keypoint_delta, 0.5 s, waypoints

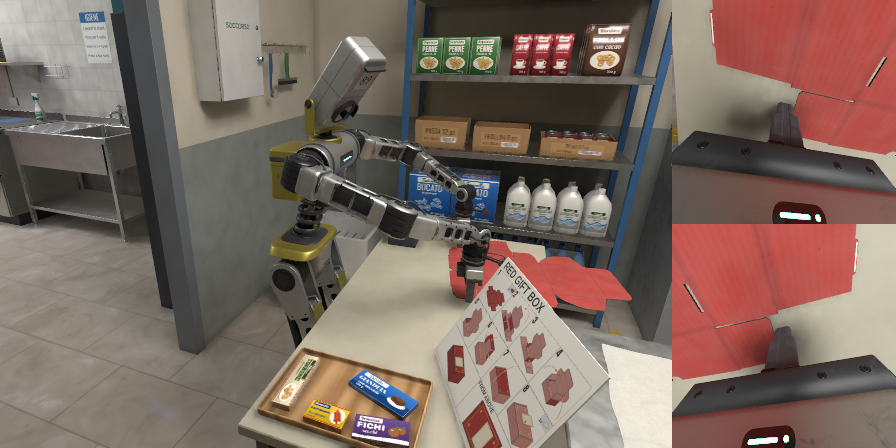R 403 688 1136, 1 100 0, -20 0 -98, 0. L 482 688 1535, 0 100 0, -20 0 -98, 0. Base. Camera 700, 0 36 93, 100 0 0

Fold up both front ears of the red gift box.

R502499507500500505498500496 L499499493500500499500500499 B500500500
